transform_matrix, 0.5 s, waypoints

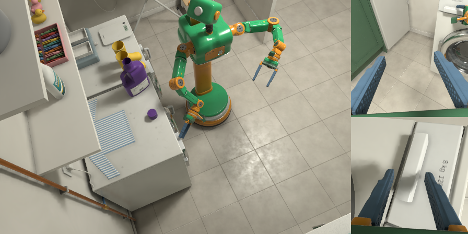R 474 -389 761, 56 -76 -34, 20 -28 94, 48. L 429 155 944, 52 -74 -41, -82 -58 0, 76. Camera 1146 -491 2366, -45 6 -89, 37 92 -12
right matrix: 0.804 0.203 0.559 0.474 0.594 -0.276 -0.756 -0.389 0.001 0.940 -0.342 0.761; gripper: 0.048
left matrix: 0.242 -0.817 0.523 0.429 -0.336 -0.577 -0.745 0.155 0.910 0.005 -0.415 0.944; gripper: 0.076

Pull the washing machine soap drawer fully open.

right matrix: 0.800 0.207 0.564 0.483 0.601 -0.274 -0.751 -0.400 -0.001 0.939 -0.343 0.756
